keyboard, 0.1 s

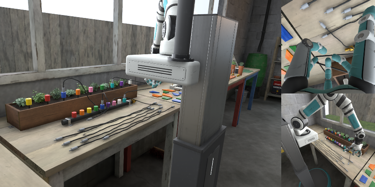R 110 320 1457, -1 100 -3, -92 0 40, 21, tips 0 -19 132, 110 -36 131, 11 15 133, -11 15 133, -53 1 151. Base. Camera 455, 1 25 97, 100 -5 0

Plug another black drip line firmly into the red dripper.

> d5 f19 w4 little -4 -3 -7
